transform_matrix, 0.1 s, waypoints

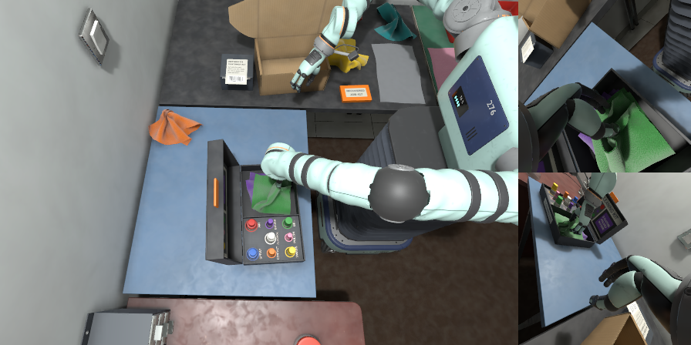R 442 -214 162, 7 5 -100, 82 57 9, 28, tips 13 19 105, 18 60 105, 3 59 105. L 526 71 57, -2 38 -92, -5 92 38, 30, tips 13 -18 104, 18 -61 105, 4 -61 105. Base. Camera 600 379 870, -2 -39 -92, -100 1 2
right matrix: -0.572 0.817 0.073 0.442 0.820 0.570 0.052 -0.214 0.001 0.090 -0.996 0.162; gripper: 0.028; thumb: 0.013 0.019 0.105; index: 0.018 0.060 0.105; middle: 0.003 0.059 0.105
left matrix: -0.998 -0.053 -0.020 0.526 -0.057 0.922 0.384 0.071 -0.002 0.385 -0.923 0.057; gripper: 0.030; thumb: 0.013 -0.018 0.104; index: 0.018 -0.061 0.105; middle: 0.004 -0.061 0.105
base: 0.000 0.000 0.000

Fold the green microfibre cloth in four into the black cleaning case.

right matrix: -0.558 0.826 0.074 0.443 0.830 0.556 0.051 -0.215 0.001 0.090 -0.996 0.162
left matrix: -0.999 -0.032 -0.010 0.526 -0.033 0.935 0.352 0.069 -0.002 0.352 -0.936 0.060; gripper: 0.031; thumb: 0.013 -0.017 0.104; index: 0.018 -0.060 0.105; middle: 0.004 -0.062 0.105
